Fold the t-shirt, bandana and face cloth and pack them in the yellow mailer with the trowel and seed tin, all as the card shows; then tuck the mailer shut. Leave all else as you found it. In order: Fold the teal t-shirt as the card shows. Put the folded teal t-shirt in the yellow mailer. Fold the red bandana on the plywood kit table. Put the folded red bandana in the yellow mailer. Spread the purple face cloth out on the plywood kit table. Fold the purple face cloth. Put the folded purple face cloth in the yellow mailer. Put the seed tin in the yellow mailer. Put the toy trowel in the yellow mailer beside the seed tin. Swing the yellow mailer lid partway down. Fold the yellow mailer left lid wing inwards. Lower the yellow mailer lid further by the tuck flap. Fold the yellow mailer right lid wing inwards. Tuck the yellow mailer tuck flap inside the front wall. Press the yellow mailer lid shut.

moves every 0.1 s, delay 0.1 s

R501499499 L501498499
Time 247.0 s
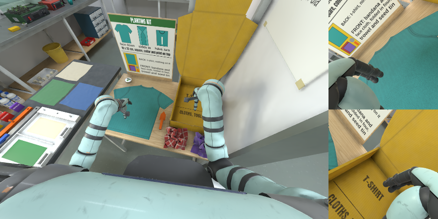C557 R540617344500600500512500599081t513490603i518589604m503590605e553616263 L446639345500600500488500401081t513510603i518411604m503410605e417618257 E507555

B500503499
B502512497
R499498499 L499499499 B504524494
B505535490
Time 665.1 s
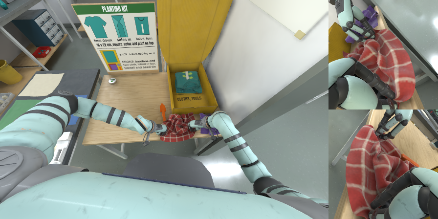C558 R541660317500600500407500536000t513529605i518540605m503541606e589616243 L495661312499600500406500467000t512470605i518458605m503459605e411579309 E507555

Rt501517495i499493497m500499498
hold
R500502499 L500502500i499508497
hold
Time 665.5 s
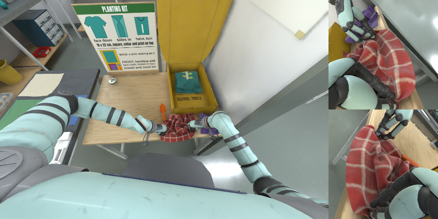C558 R541660317500600500407500536000t513531605i519541605m503543605e589616243 L495661312499600500406500467000t512469605i518459605m503460605e411579309 E507555

Lm501503498
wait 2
R500498499 L499497499
R501493499 L499492500
R501488499 L499487500
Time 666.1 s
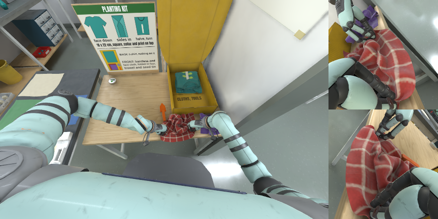C558 R541660317500600500407500536000t513532605i519541605m503543605e589616243 L495660312499600500406499467000t512469605i518459605m504460605e410578309 E507555

R501484499 L497483500
R500481499 L496481500500499499500
R500480499500501501500 L496480500500497499500
R500479500500503502500 L496479501500497499500
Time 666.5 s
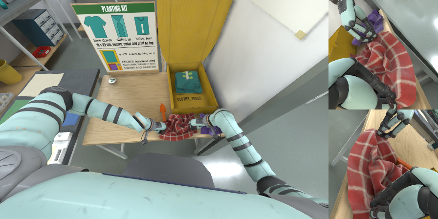C558 R542654316500600500407500536000t513533605i519542605m503542605e592615244 L494654312500600500406500467000t512469605i518459605m504460605e408574310 E507555

R500479501500503502500 L495478503500497499500
R500479501501503501500e502498503 L495479503501496499500
R499479501501503501500e501499503 L495480503501496498500
R498481502500502501500 L494480503500496498500
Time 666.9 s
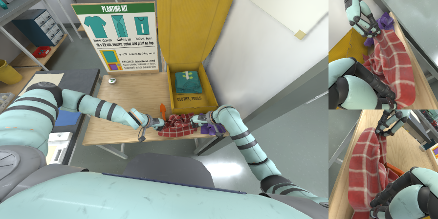C558 R542645317498600501408498540000t513533605i519542605m503542605e594613245 L492645313502600501408502461000t512469605i518459605m504460605e404569309 E507555

R498482502500502502500 L494482502500497499500
R498484502501502501500 L496485502501497499500
R498486502501502501500 L496487502
R498489501500502501500 L496489502500498499500
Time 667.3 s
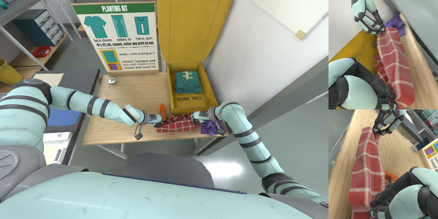C558 R541637318496600502410496543000t513533605i519542605m503542605e596612247 L490637315504600502410505456000t512469605i518459605m504460605e400565308 E507555

R498491501 L497492501
L498495500500499500500
hold
hold
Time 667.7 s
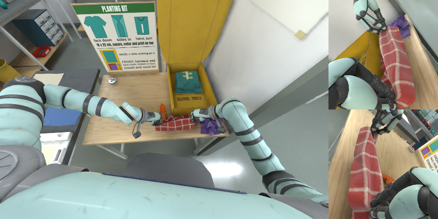C558 R540634319496600502411495545000t513533605i519542605m503542605e596611249 L489634315505600502411505455000t512469605i518459605m504460605e398562308 E507555

R500498499
hold
hold
hold
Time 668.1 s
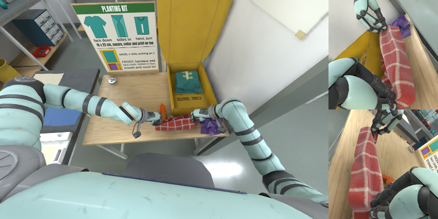C558 R540634319495600502411495545000t513533605i519542605m503542605e596611249 L489634316505600502411505454000t512469605i518459605m504460605e398562308 E507555

R500494500501501501500 L499494500501499499500
R499488501501502501500 L498489501501498499500e497491500
R498484502501502501500 L496485502501498499500
R498481503501502502500e500498507 L495481504501497499500
